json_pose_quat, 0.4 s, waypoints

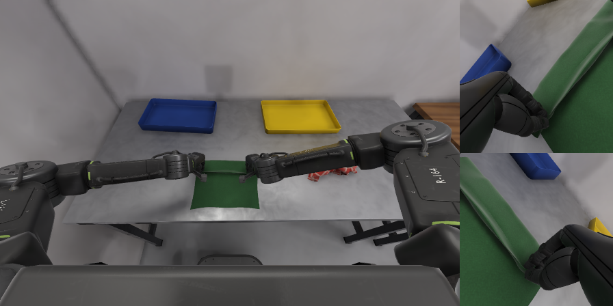R 459 -80 888, 0 0 -100, 98 22 0, 0, tips 13 34 104, 19 43 106, 4 42 106, -11 38 103, -24 40 92. L 466 116 888, 0 0 -100, -96 28 0, 0, tips 13 -32 105, 17 -43 106, 4 -39 106, -10 -38 102, -23 -40 92. Base. Head 0 54. Camera 127 0 1479, 58 0 -81, 0 -100 0
{"right": {"position": [0.459, -0.080, 0.888], "rotation": [0.002, 0.625, 0.781, 0.000], "gripper": 0.000, "thumb": [0.013, 0.034, 0.104], "index": [0.019, 0.043, 0.106], "middle": [0.004, 0.042, 0.106], "ring": [-0.011, 0.038, 0.103], "little": [-0.024, 0.040, 0.092]}, "left": {"position": [0.466, 0.116, 0.888], "rotation": [0.002, -0.601, 0.799, 0.000], "gripper": 0.000, "thumb": [0.013, -0.032, 0.105], "index": [0.017, -0.043, 0.106], "middle": [0.004, -0.039, 0.106], "ring": [-0.010, -0.038, 0.102], "little": [-0.023, -0.040, 0.092]}, "base": [0.000, 0.000, 0.000], "head": [0.000, 0.949]}

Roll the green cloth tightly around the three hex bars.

{"right": {"position": [0.448, -0.080, 0.878], "rotation": [0.001, 0.625, 0.781, -0.001], "thumb": [0.014, 0.048, 0.098], "index": [0.017, 0.033, 0.102], "middle": [0.004, 0.036, 0.103], "little": [-0.023, 0.041, 0.092]}, "left": {"position": [0.454, 0.116, 0.878], "rotation": [0.000, -0.601, 0.799, 0.001], "thumb": [0.014, -0.050, 0.098], "index": [0.016, -0.033, 0.102], "middle": [0.004, -0.034, 0.103]}}
